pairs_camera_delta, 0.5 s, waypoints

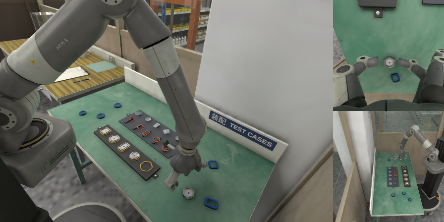R 57 274 707, -7 81 58, 68 -39 62, 46, tips 0 -36 158, 30 122 160, 0 34 160, -30 123 159. Base. Camera 685, 6 -81 -58

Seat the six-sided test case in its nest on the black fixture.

position x=+35 y=+37 z=-5 rotation rx=+0.1 ry=-2.2 rz=-2.1 grip=+1 thumb thumb_x=+0 thumb_y=+0 thumb_z=+0 index index_x=+0 index_y=+4 index_z=-4 middle middle_x=+0 middle_y=+0 middle_z=+0 ring ring_x=+0 ring_y=+2 ring_z=-2 | base forward=+0 left=+0 turn_left=+0.0
